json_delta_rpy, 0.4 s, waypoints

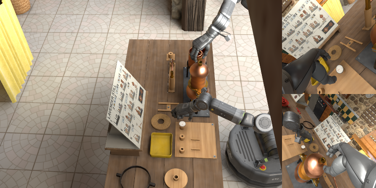R 544 -48 373, 8 3 -100, 94 34 9, 37, tips 15 21 124, 24 72 125, 7 73 125, -10 40 66, -21 39 59. L 661 153 125, 2 -1 -100, -91 42 -2, 66, tips 15 -6 124, 24 -87 125, 6 -87 125, -10 -40 66, -21 -39 59. Base. Camera 910 1281 1636, -2 -66 -75, -99 9 -5

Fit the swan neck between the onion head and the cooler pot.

{"right": {"position": {"x": 44.8, "y": -126.0, "z": -45.9}, "rotation": {"roll": 10.0, "pitch": 3.5, "yaw": -12.9}, "grip": 0.39, "thumb": {"thumb_x": 0.1, "thumb_y": 0.2, "thumb_z": 0.0}, "index": {"index_x": 0.0, "index_y": 0.1, "index_z": 0.0}, "middle": {"middle_x": 0.0, "middle_y": 0.1, "middle_z": 0.0}, "ring": {"ring_x": 0.0, "ring_y": 0.0, "ring_z": -0.5}, "little": {"little_x": 0.1, "little_y": -0.2, "little_z": 0.2}}, "left": {"position": {"x": 0.2, "y": -1.1, "z": -0.1}, "thumb": {"thumb_x": 0.3, "thumb_y": -0.2, "thumb_z": 0.3}, "index": {"index_x": 0.0, "index_y": 0.6, "index_z": 0.0}, "middle": {"middle_x": 0.0, "middle_y": 0.2, "middle_z": 0.0}, "ring": {"ring_x": -0.1, "ring_y": 0.0, "ring_z": 0.1}, "little": {"little_x": -0.6, "little_y": 0.0, "little_z": 0.1}}}
